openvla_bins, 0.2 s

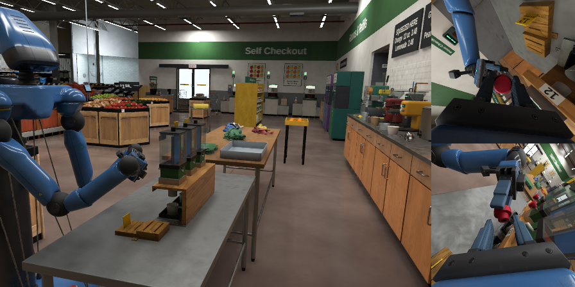R -342 132 1472, -3 21 98, 56 -81 19, 43. L -362 130 1512, 27 42 -87, 67 57 48, 37. Base. Camera 634, 3 -98 -18

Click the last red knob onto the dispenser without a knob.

128 125 111 128 128 128 49 124 122 140 125 126 131 0 128 128 128
